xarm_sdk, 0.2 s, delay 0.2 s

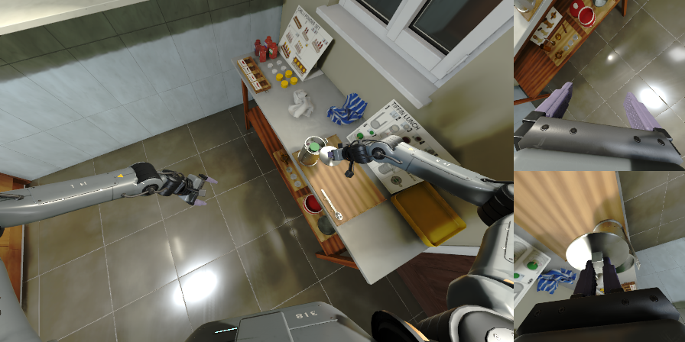R 544 -432 215, 45 3 -89, -6 100 0, 17. L 442 170 228, 4 -40 -91, -77 57 -28, 94. Base. Camera 216 -9 952, 37 -6 -93, -15 -99 0
right.set_servo_cartesian([543.7, -431.5, 214.8, 179.7, 27.0, -176.6])
right.set_gripper_position(158)
left.set_servo_cartesian([442.0, 170.1, 227.6, -162.8, -16.9, -131.8])
left.set_gripper_position(850)
base.move(0.0, 0.0, 0.0)

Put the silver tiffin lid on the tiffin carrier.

right.set_servo_cartesian([598.6, -396.7, 225.1, 179.7, 26.8, -170.2])
right.set_gripper_position(4)
left.set_servo_cartesian([442.6, 170.2, 228.0, -162.7, -16.9, -131.8])
base.move(0.2, 0.0, 0.0)
